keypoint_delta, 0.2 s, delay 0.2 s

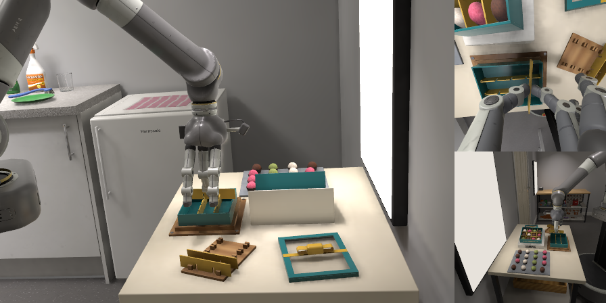R -76 414 1137, -1 100 -8, -21 -8 -97, 0, tips 0 -12 176, 30 95 176, 0 10 178, -30 95 176. Base. Camera 515, -2 28 96, 100 9 0

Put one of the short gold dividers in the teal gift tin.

R493504574499501502502501501t500506498i500499500m500492496r500499500 B500500500
